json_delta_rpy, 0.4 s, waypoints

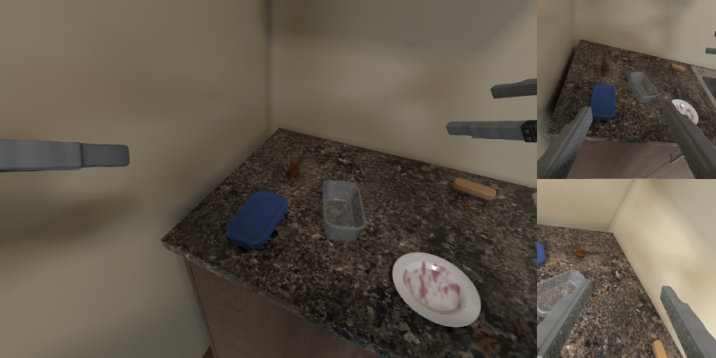R 352 -425 1237, 90 -1 -43, 19 -89 42, 80. L 340 70 1258, 49 -74 -46, -67 -66 35, 80. Camera 93 -26 1395, 76 -24 -61, -30 -95 0

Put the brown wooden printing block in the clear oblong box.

{"right": {"position": {"x": 100.8, "y": 49.9, "z": -77.4}, "rotation": {"roll": 8.8, "pitch": 6.2, "yaw": -9.2}, "grip": 0.72}, "left": {"position": {"x": -0.1, "y": 0.0, "z": 0.0}}}
